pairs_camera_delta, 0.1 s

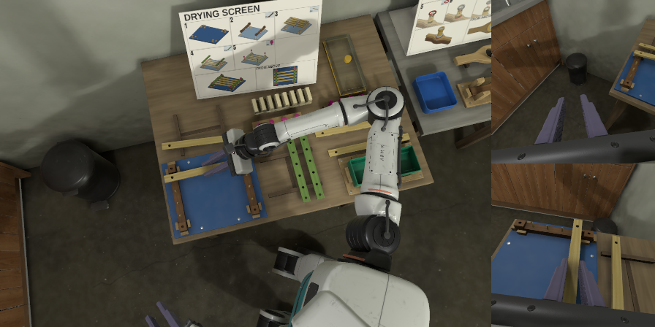R -119 16 1090, -67 33 66, -24 -94 24, 22. L -225 381 881, -57 -26 78, 61 -77 19, 31. Base. Camera 1921, -1 -25 -97

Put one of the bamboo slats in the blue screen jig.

R: position x=-1 y=+0 z=+1 grip=-22 | L: position x=+0 y=+0 z=+0 | base forward=+0 left=+0 turn_left=+0.0
